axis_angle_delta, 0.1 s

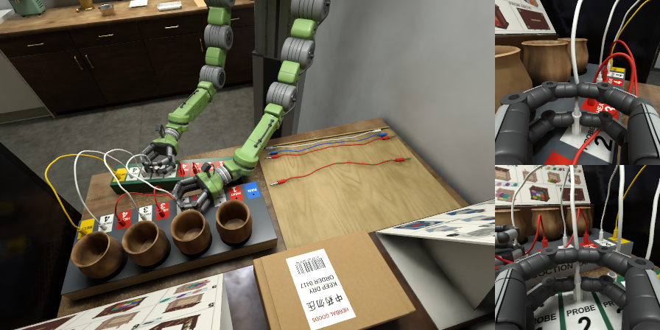R 772 -28 962, 93 37 -1, 37 -93 1, 0, tips 19 -5 128, 18 6 130, -18 10 128, -18 -10 128. L 833 135 960, 93 -35 -6, -36 -93 -1, 0, tips 19 4 130, 18 -6 130, -18 -10 128, -18 10 128. Base. Camera 1027 523 1544, -55 -37 -75, -52 85 -4

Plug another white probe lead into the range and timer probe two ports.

right position: 0.0 0.0 0.0; rotation: 0.01 -1.00 -0.02 0.5; thumb: -0.1 2.2 -1.9; index: 0.0 -3.3 -3.3; middle: 0.0 -3.2 -2.8; ring: 0.0 3.3 -2.9
left position: 0.0 0.0 0.2; rotation: 0.22 -0.97 0.03 0.4; thumb: -0.1 -1.3 -0.6; index: 0.0 2.5 -1.5; middle: 0.0 2.4 -1.1; ring: 0.0 -2.4 -1.1
base: 0.0 0.0 0.0
